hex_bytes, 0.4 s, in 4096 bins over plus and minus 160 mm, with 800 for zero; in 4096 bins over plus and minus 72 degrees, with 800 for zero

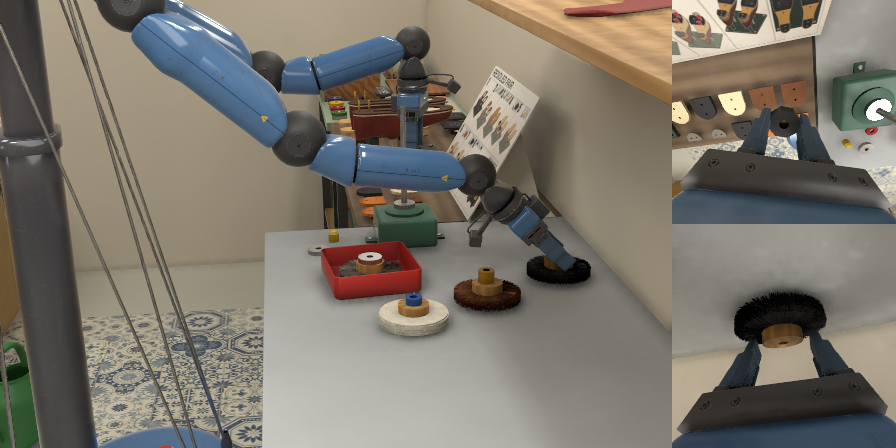R 387 639 1706, 71 71 4, -6 0 100, 68. L 151 529 2116, 0 100 0, -28 0 -96, 38. Base. Camera 682, -1 32 95, 100 4 0

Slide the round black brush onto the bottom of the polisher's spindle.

80080180080A80080AB28800800800800800800B26800800800
